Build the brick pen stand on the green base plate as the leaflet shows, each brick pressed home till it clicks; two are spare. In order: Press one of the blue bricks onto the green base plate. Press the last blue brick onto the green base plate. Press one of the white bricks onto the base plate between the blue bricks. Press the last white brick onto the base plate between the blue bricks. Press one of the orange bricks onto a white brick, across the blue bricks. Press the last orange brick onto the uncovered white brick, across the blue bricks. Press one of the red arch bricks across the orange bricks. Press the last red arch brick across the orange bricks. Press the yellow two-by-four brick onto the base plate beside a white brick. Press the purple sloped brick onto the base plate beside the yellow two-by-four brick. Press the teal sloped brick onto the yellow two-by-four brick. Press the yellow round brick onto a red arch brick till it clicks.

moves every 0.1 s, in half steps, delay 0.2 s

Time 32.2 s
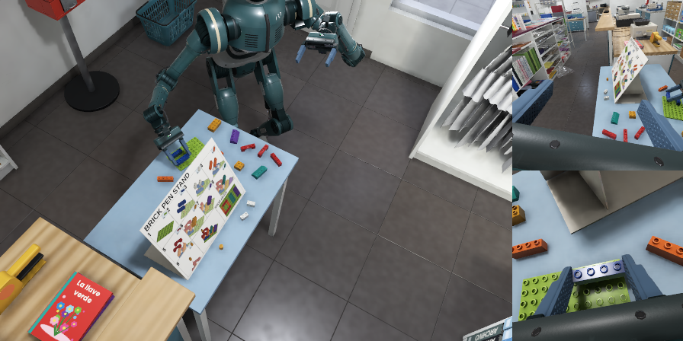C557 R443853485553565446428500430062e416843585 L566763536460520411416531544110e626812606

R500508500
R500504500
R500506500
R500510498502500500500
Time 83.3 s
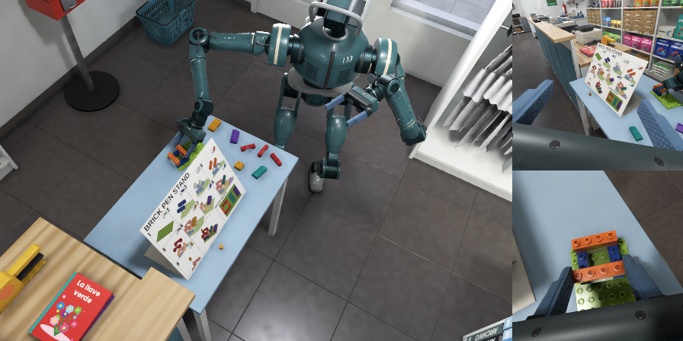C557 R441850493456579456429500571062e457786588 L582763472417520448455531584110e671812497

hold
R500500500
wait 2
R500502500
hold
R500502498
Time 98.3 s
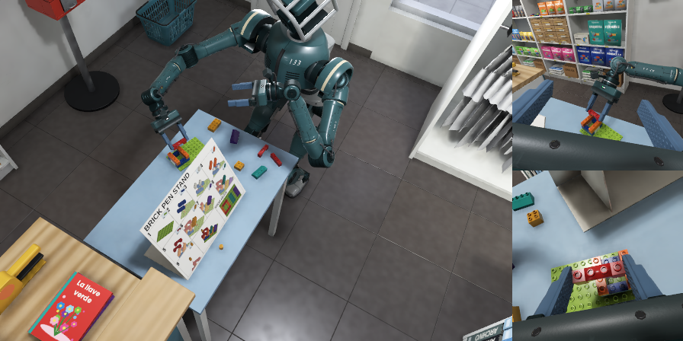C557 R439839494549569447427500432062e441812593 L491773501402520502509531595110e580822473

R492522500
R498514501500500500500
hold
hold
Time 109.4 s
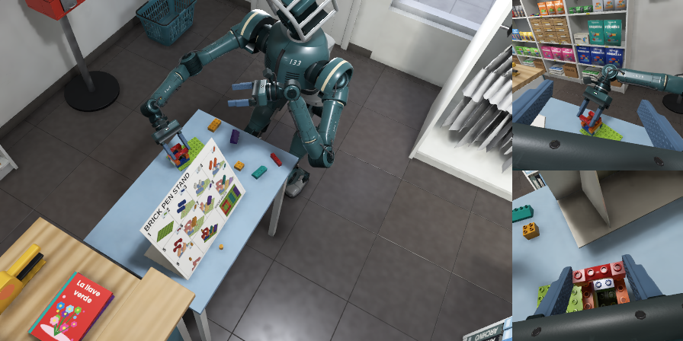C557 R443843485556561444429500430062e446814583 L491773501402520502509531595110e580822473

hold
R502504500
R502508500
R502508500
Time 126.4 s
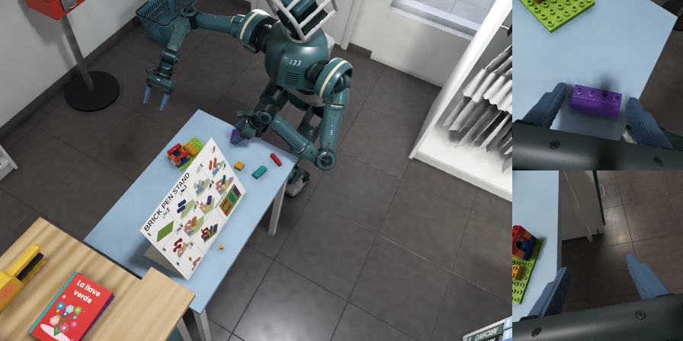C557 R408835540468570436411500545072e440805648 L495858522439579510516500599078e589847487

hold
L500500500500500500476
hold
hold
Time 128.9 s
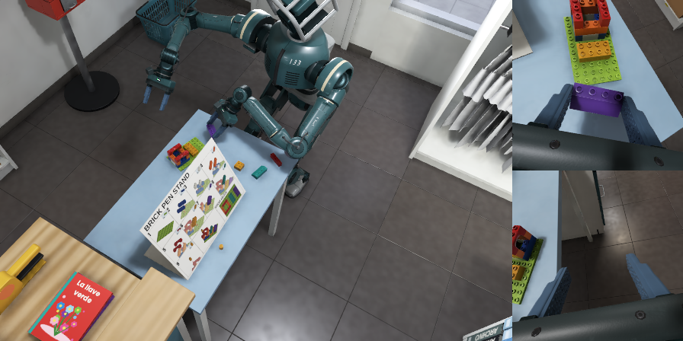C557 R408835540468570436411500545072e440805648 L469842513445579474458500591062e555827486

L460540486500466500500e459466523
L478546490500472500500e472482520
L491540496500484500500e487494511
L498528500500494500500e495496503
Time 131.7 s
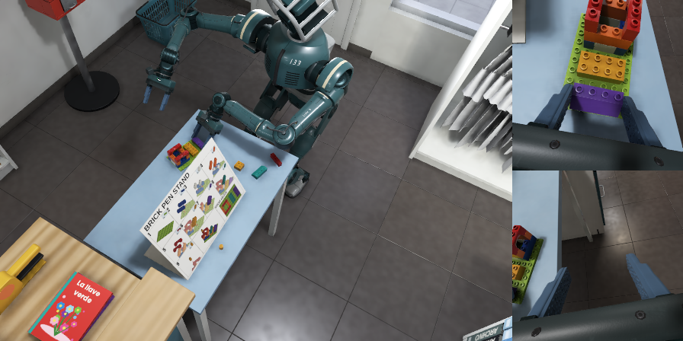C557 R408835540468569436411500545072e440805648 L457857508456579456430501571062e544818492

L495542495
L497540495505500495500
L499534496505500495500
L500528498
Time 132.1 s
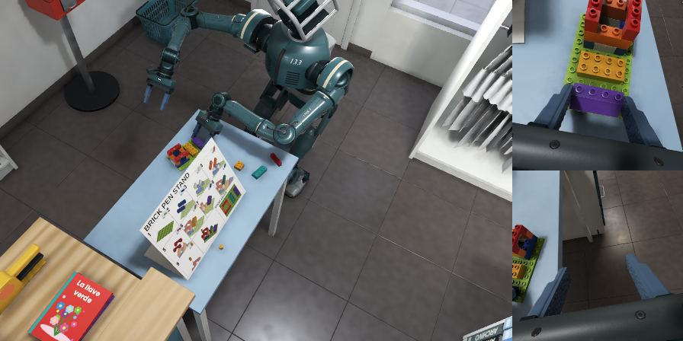C557 R409834540467569436411500545072e440805648 L457857508456578456430500571063e544818492

L502518499503500497500
L504512501502500499500
L502508500
hold
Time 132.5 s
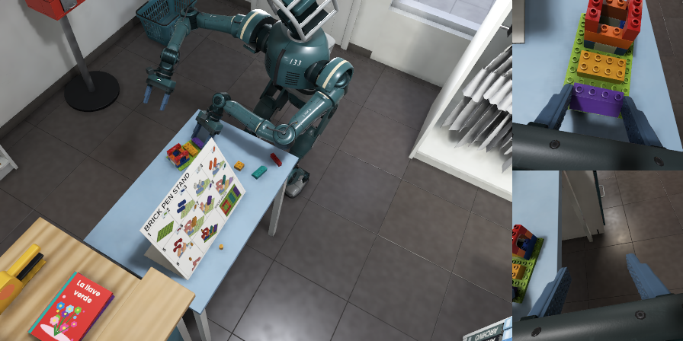C557 R408835540468569436411500545072e440805648 L457857508456578456430500571062e544818492

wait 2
L500516498
L499524498503500497500
L495534495505500495500
L493544494
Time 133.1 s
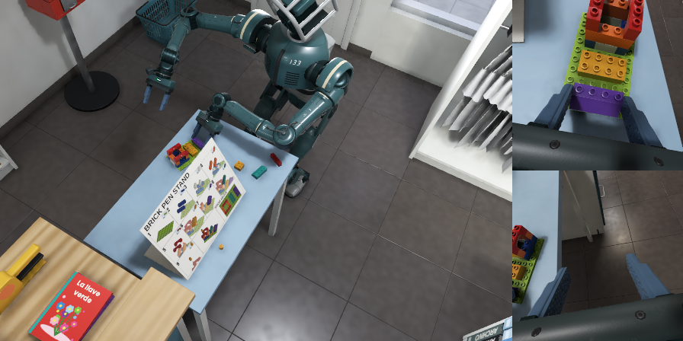C557 R408835540468569436411500545072e440805648 L457857508456578456430500571062e544818492

L495540495505500495500
L499538496
L501532496503500495500
L502522499503500497500
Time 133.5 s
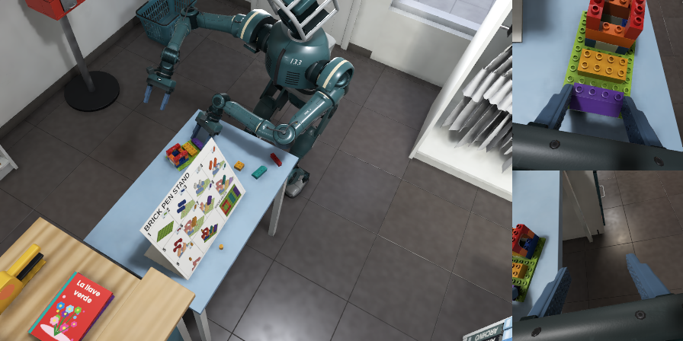C557 R409834540467569436411500545072e440805648 L456858508456578457430500571062e543819492

L504512501501500496500
L506504501500500498500
L506502501
hold
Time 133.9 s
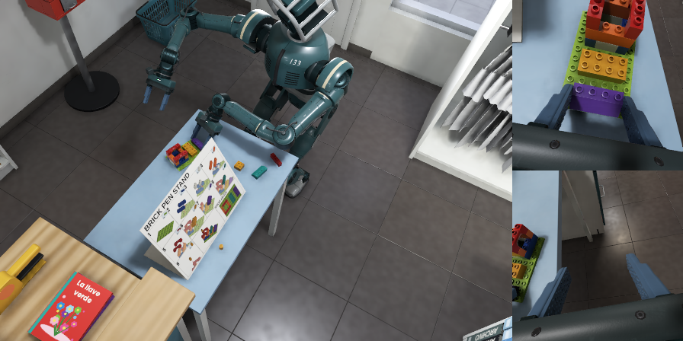C557 R408835540468570436411500545072e440805648 L456858508456578457430500571062e544819492

hold
hold
L500502500500500498510
hold
hold
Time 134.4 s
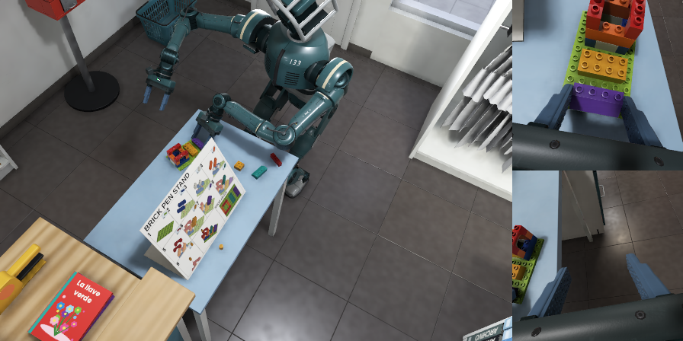C557 R408835540468570436411500545072e440805648 L457858508456578457430500571062e544819491

hold
L500488500
L500466500
L504448499500508500500
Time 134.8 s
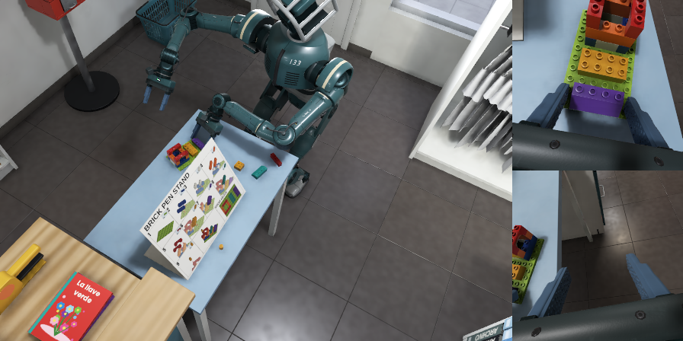C557 R408835540468570436411500545072e440805648 L457858508456579457430500571072e544819492

L511440497500524500500
L524444487500534500503
L536454480500538500500
L547468474500538500505
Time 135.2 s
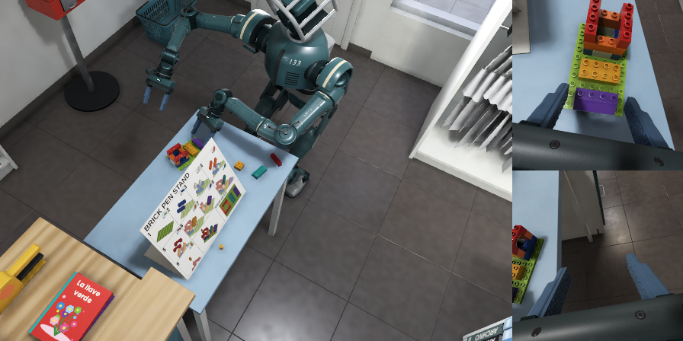C557 R408835540468570436411500545072e440805648 L458849508453579460436500577072e545814488

L552480471500538500500
L556492472500538500500
L558500471500538500500
L558506471500538498504
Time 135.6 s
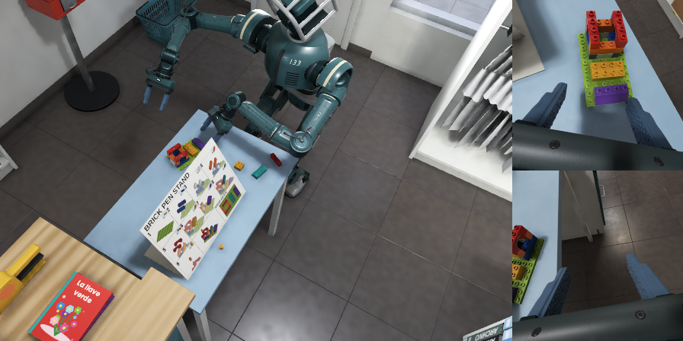C557 R408835540468569436411500545072e440805648 L468841503444579475459500591077e560811477

L557510470500538498500
L557512470500538500500
L558512471500538500500
L560510471500538500505
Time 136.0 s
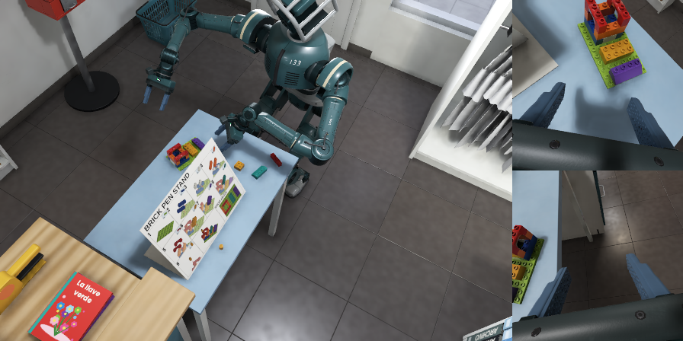C557 R408835540468569436411500545072e440805648 L480842497439579491487500599081e579811469

L560510471500538500500
L560512471500538498500
L560512471500538498500
L561510469500538500504
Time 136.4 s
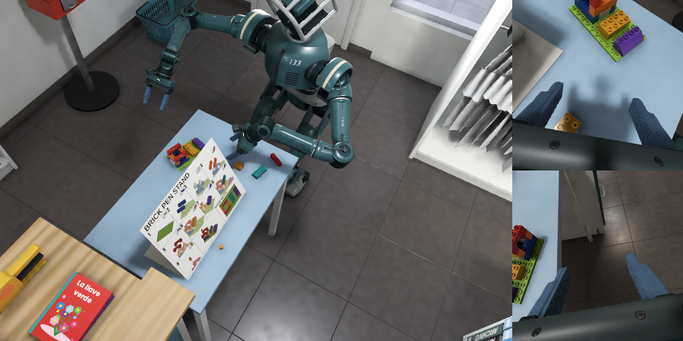C557 R408835540468569436411500545072e440805648 L493844492439579508514501599086e598811467

L561512469500538500500
L560512471500540500500
L562512472500540500500
L558510473500536500500
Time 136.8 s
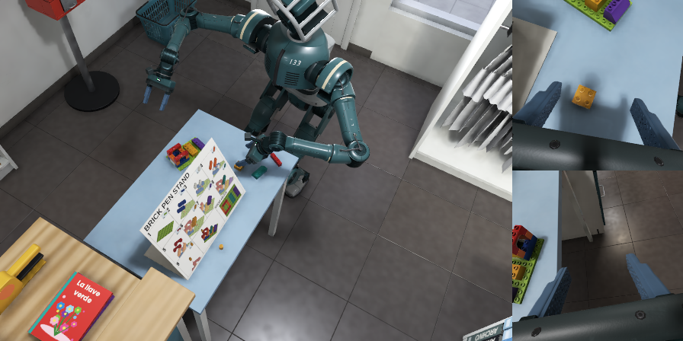C557 R408835540468569436411500545072e440805648 L506846486444579525541500591090e611810468

L551508475500532500500
L537506482500524500500
L521504489500514498500
L510504494499506498500
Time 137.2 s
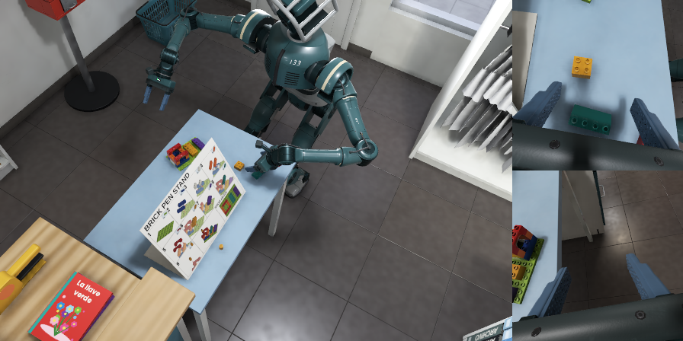C557 R408835540468570436411500545072e440805648 L518848480452578539563500578090e618810470

hold
L502500500500500500500
hold
hold
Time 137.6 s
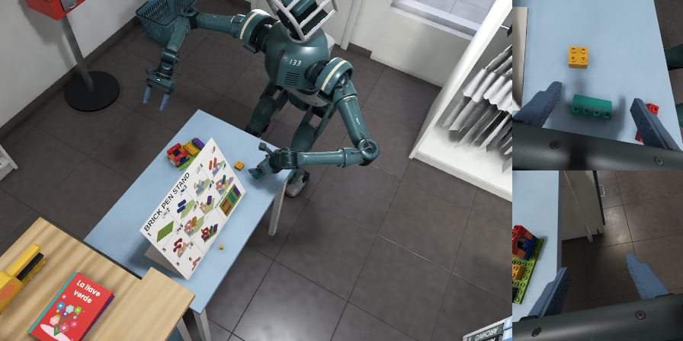C557 R408835540468570436411500545072e440805648 L521848479455579542568500573090e619810470

L500522498500500500491
L501542496500498500488e501506502
L499546498
L499536498
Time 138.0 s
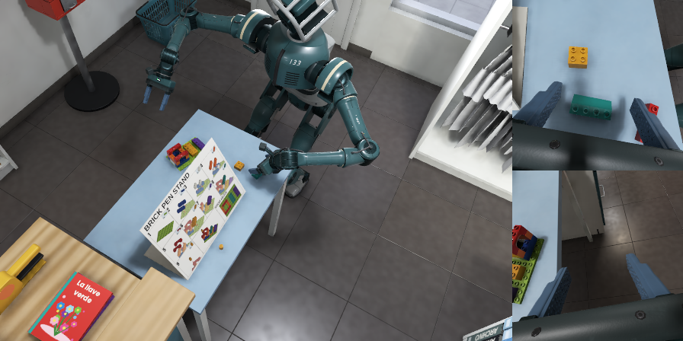C557 R408835540468570436411500545072e440805648 L521850479455579542568500573085e619810470

L500526500
L500520500
hold
L500504500
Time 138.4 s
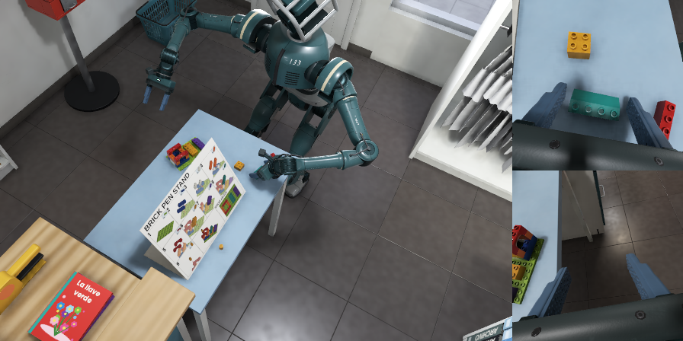C557 R408835540468570436411500545072e440805648 L521858478454579542567500574078e619812471

hold
L500500500500500500476
hold
hold
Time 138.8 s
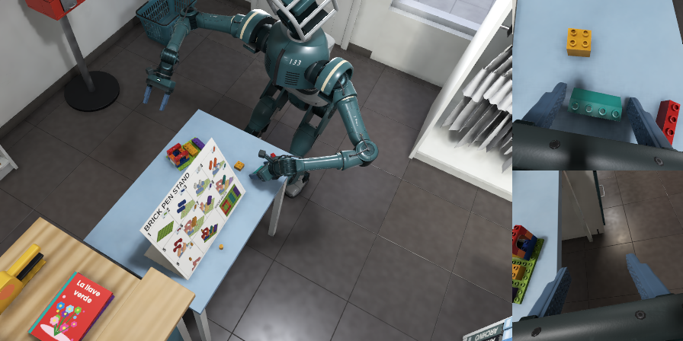C557 R408835540468570436411500545072e440805648 L521859478454579542567500574078e619812471

hold
hold
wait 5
L500480500500498500500
L495462503500492500500
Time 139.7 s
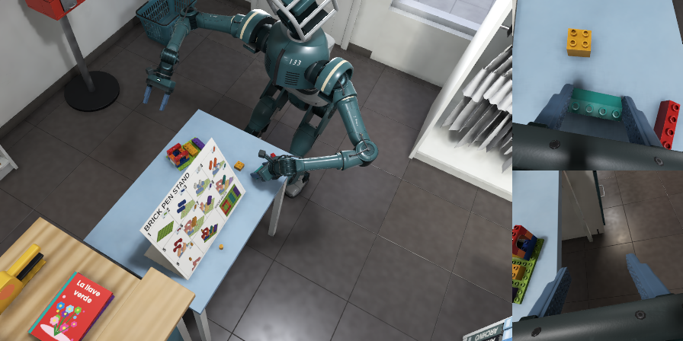C557 R408835540468570436411500545072e440805648 L521859478454579542567500574062e619812471

L479452509500480500500
L463456516500470500500
L449470525500464500500
L442484529500462500500
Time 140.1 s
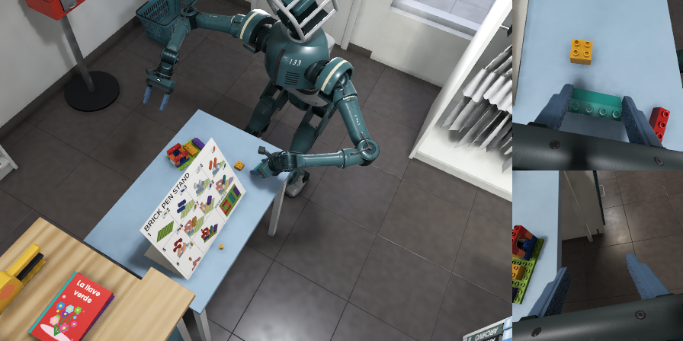C557 R408835540468570436411500545072e440805648 L519853479452579538562500579062e619810471

L437494532500462500500
L439500532500462500500
L437502532500462502500
L439502531500462502500
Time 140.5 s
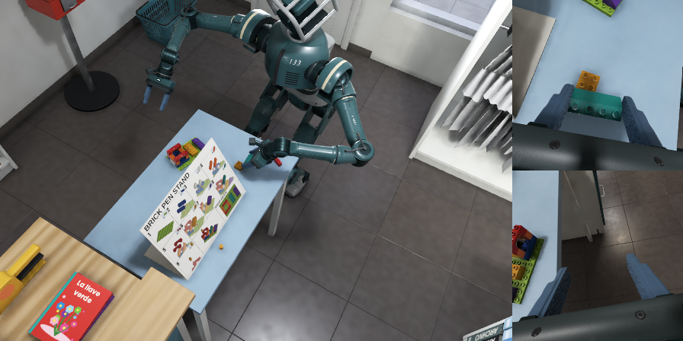C557 R408835540468570436411500545072e440805648 L508849484444579524539500592062e613810469

L437500530500462500500e427508497
L438500526500462500500e419506501
L435498523500462500500
L435498523502462500500
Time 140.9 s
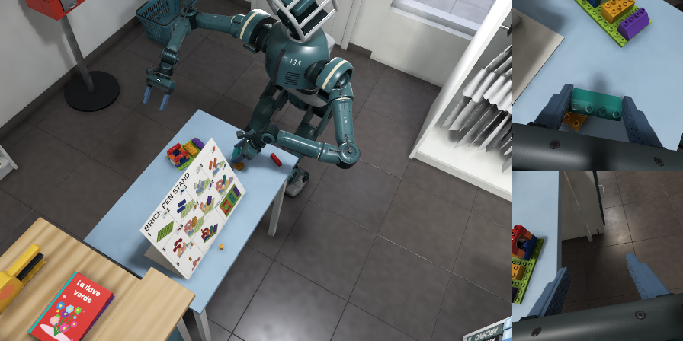C557 R408835540468570436411500545072e440805648 L496849490439579509516500599062e599812468

L433496521502460500500
L434494519500462500500
L432492516500462500500
L431492512500462500500
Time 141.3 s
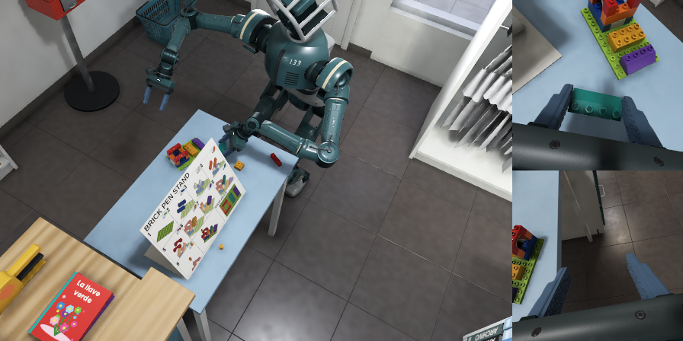C557 R408835540468570436411500545072e440805648 L480849495439579491484500599062e581815470

L430490510500462500500
L430488508498462500500
L429490505498462501500
L431494506500464502500
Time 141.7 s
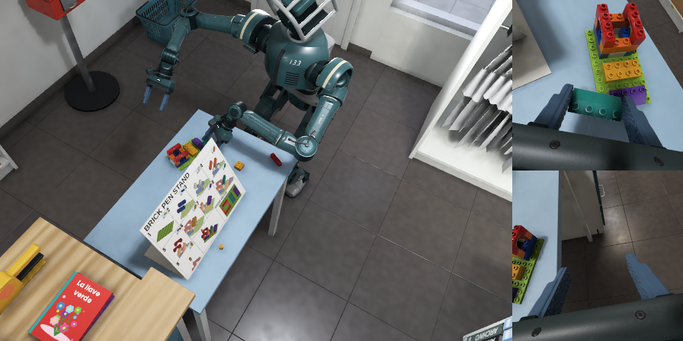C557 R408835540468570436411500545072e440805648 L465847498445579474457499590062e561815477

L441508504500468500500
L458520504500472500500
L477524501500482502500
L492520500
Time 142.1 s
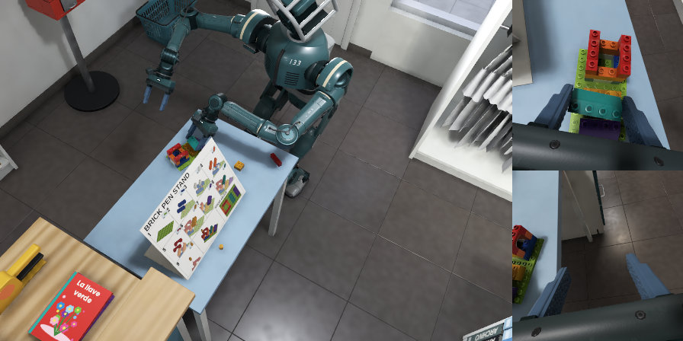C557 R408835540468570436411500545072e440805648 L451847499454579461435500576062e544813489

hold
hold
hold
L500504500
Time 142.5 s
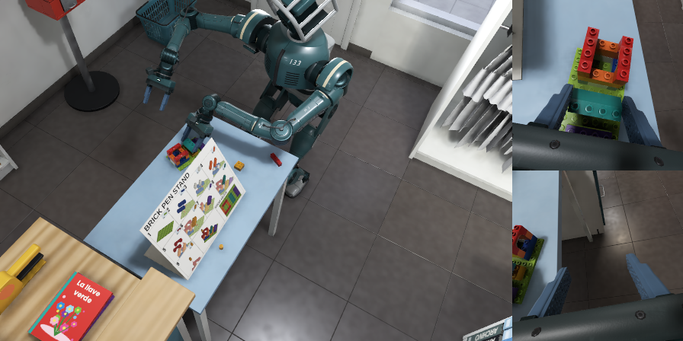C557 R408835539468570436411500545072e440805648 L448850499456579457429500571062e540814494

L500506500
hold
L500502500
hold
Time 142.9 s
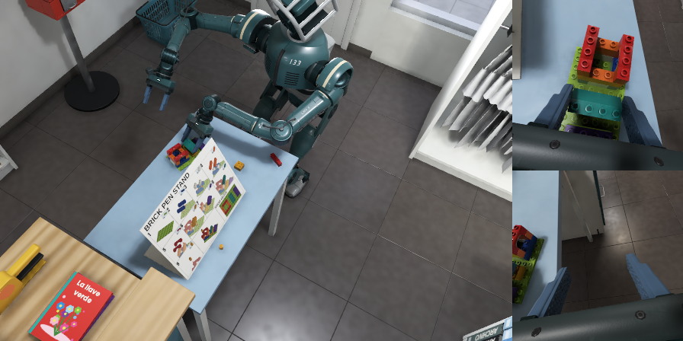C557 R408835540468570436411500545072e440805648 L448851499456579457430500571062e540814494

hold
L500502500
L500506500
L500508500
L500506500
L499512498500500498500
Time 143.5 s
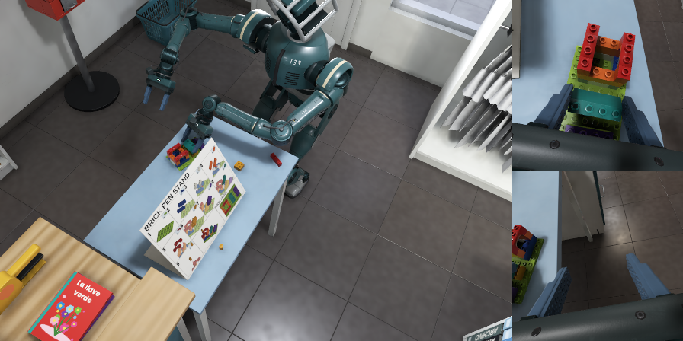C557 R408835540468570436411500545072e440805648 L448852499456579457430500571062e540815494

L499522498503500497500
L497530495
L495536495503500497500
L495534495
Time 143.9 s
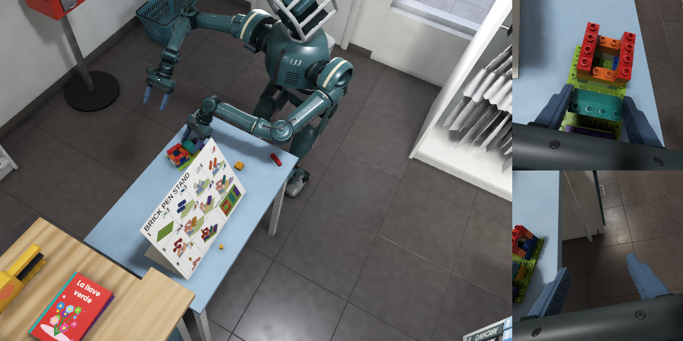C557 R408835540468569436411500545072e440805648 L448853499456579457430500571062e540815494

hold
L499526496
L500518498
L502510499500500498500
L504502501
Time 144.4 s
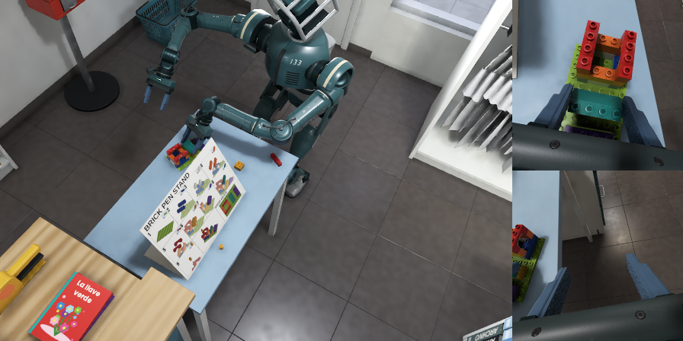C557 R409835540468569436411500545072e440805648 L448853499456579457430500571062e540815494

L504502501500500500500
hold
hold
hold
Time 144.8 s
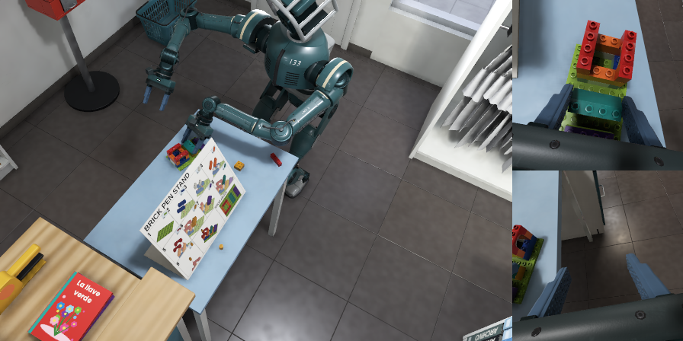C557 R408835540468570436411500545072e440805648 L448853499456579457430500571062e540815494

L500502500500500500510
hold
hold
hold
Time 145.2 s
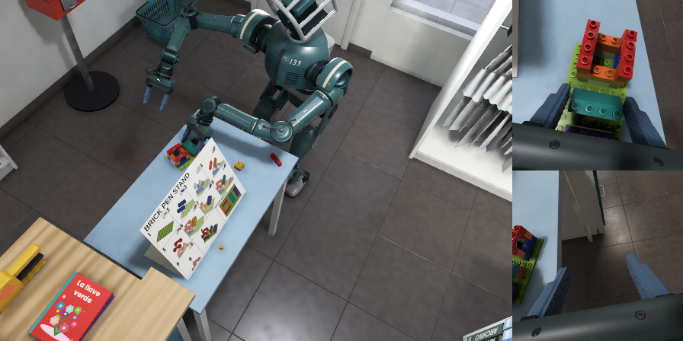C557 R408835540468570436411500545072e440805648 L448854499456579457430500571072e541815494

L500496500
L500482500
L502462499
L518438492
L541424483498500501500
